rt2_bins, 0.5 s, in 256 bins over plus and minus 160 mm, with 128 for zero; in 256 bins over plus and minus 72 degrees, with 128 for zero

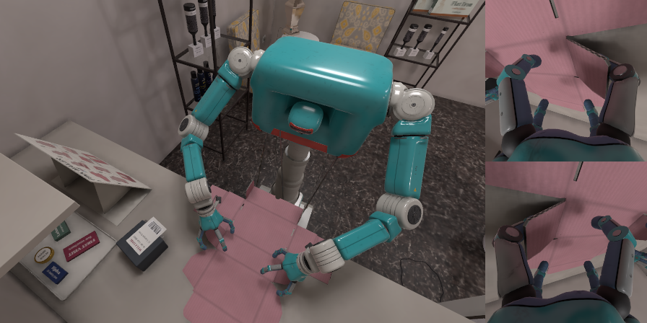R 531 -129 897, 26 41 -87, 47 74 49, 97, tips 0 -56 123, 55 0 123, 0 55 123, -55 0 123. L 543 100 896, 23 -44 -87, -40 77 -50, 97, tips 0 56 123, 54 0 124, 0 -54 124, -55 0 123. Base. Camera 745 63 1696, -56 -27 -79, -44 90 1

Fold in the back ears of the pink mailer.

0 122 150 150 162 107 124 63 128 129 128 128 128 128 128 128 128 128 128 128 120 108 152 92 110 130 62 128 128 128 128 128 128 128 128 128 128 128 128 128 128 128
